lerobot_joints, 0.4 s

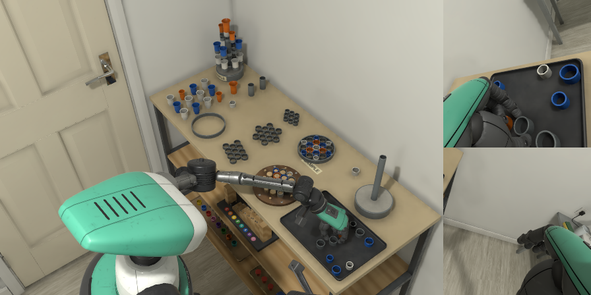R joints 77 68 -43 129 70 -95 52, 454 -229 262, 0 0 -100, 100 0 0, 96, tips 15 -12 123, 21 106 124, 4 106 125, -13 107 122, -28 104 102. L joints 56 40 -50 89 58 -58 1, 607 145 26, 2 -3 -100, -82 57 -4, 14, tips 15 -25 125, 15 -66 126, 6 -43 74, -10 -40 66, -21 -39 60. Torso joints 221. Base. Camera 154 -680 1395, 11 69 -71, 97 -23 -8
{"right_j1.pos": 76.7, "right_j2.pos": 68.0, "right_j3.pos": -42.5, "right_j4.pos": 129.3, "right_j5.pos": 69.5, "right_j6.pos": -94.7, "right_j7.pos": 51.9, "right_grip.pos": 100, "right_thumb_x.pos": 14.9, "right_thumb_y.pos": -12.0, "right_thumb_z.pos": 123.1, "right_index_x.pos": 21.1, "right_index_y.pos": 105.6, "right_index_z.pos": 124.2, "right_middle_x.pos": 3.9, "right_middle_y.pos": 106.3, "right_middle_z.pos": 125.3, "right_ring_x.pos": -12.5, "right_ring_y.pos": 106.7, "right_ring_z.pos": 121.6, "right_little_x.pos": -28.2, "right_little_y.pos": 104.3, "right_little_z.pos": 102.2, "left_j1.pos": 56.4, "left_j2.pos": 39.8, "left_j3.pos": -50.2, "left_j4.pos": 88.6, "left_j5.pos": 58.1, "left_j6.pos": -58.4, "left_j7.pos": 1.1, "left_grip.pos": 15, "left_thumb_x.pos": 14.9, "left_thumb_y.pos": -25.4, "left_thumb_z.pos": 124.7, "left_index_x.pos": 15.0, "left_index_y.pos": -66.2, "left_index_z.pos": 126.0, "left_middle_x.pos": 6.2, "left_middle_y.pos": -43.4, "left_middle_z.pos": 74.1, "left_ring_x.pos": -9.5, "left_ring_y.pos": -40.1, "left_ring_z.pos": 65.9, "left_little_x.pos": -21.0, "left_little_y.pos": -38.9, "left_little_z.pos": 59.6, "t1.pos": 220.7, "forward.pos": 0.0, "left.pos": 0.0, "turn_left.pos": 0.0}

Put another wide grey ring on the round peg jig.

{"right_j1.pos": 76.7, "right_j2.pos": 67.9, "right_j3.pos": -42.5, "right_j4.pos": 129.3, "right_j5.pos": 69.5, "right_j6.pos": -94.8, "right_j7.pos": 51.9, "right_grip.pos": 100, "right_thumb_x.pos": 14.9, "right_thumb_y.pos": -12.0, "right_thumb_z.pos": 123.1, "right_index_x.pos": 21.1, "right_index_y.pos": 105.6, "right_index_z.pos": 124.3, "right_middle_x.pos": 3.9, "right_middle_y.pos": 106.3, "right_middle_z.pos": 125.3, "right_ring_x.pos": -12.6, "right_ring_y.pos": 106.7, "right_ring_z.pos": 121.6, "right_little_x.pos": -28.2, "right_little_y.pos": 104.3, "right_little_z.pos": 102.2, "left_j1.pos": 56.4, "left_j2.pos": 39.7, "left_j3.pos": -50.2, "left_j4.pos": 88.4, "left_j5.pos": 58.1, "left_j6.pos": -58.4, "left_j7.pos": 1.0, "left_grip.pos": 0, "left_thumb_x.pos": 15.8, "left_thumb_y.pos": -33.8, "left_thumb_z.pos": 123.0, "left_index_x.pos": 16.8, "left_index_y.pos": -55.8, "left_index_z.pos": 123.4, "left_middle_x.pos": 6.2, "left_middle_y.pos": -43.4, "left_middle_z.pos": 71.1, "left_ring_x.pos": -9.5, "left_ring_y.pos": -40.1, "left_ring_z.pos": 62.9, "left_little_x.pos": -21.1, "left_little_y.pos": -38.9, "left_little_z.pos": 56.6, "t1.pos": 220.7, "forward.pos": 0.0, "left.pos": -0.1, "turn_left.pos": 0.0}
